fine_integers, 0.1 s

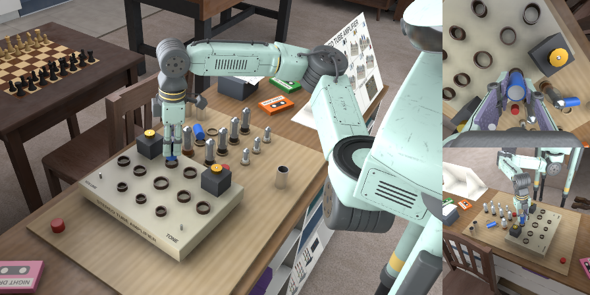R 703 -41 131, 4 4 -100, 72 -70 1, 27. Base. Camera 170 595 785, 40 -67 -62, -84 -54 4
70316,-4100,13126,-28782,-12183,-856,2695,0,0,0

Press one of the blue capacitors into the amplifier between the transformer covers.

70264,-4014,11425,-28774,-12184,-868,1567,-19,-9,-1
